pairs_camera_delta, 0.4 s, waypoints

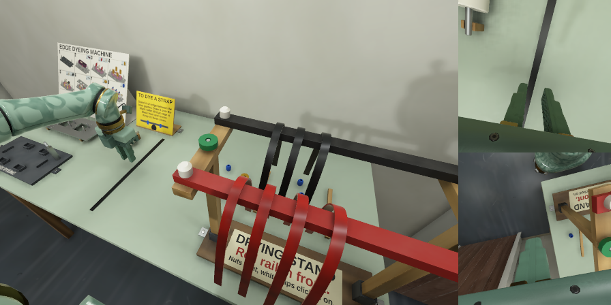R 369 108 145, 1 72 69, -92 -26 28, 0. L -339 14 679, 1 73 69, 92 26 -28, 22. Base. Head 22 43. Camera 1339, 0 -73 -69

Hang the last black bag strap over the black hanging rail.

R: position x=+0 y=+0 z=+0 rotation rx=-0.1 ry=+0.1 rz=+0.0 | L: position x=-2 y=+38 z=+36 rotation rx=+0.6 ry=-0.2 rz=+0.1 | base forward=+0 left=+0 turn_left=+0.0
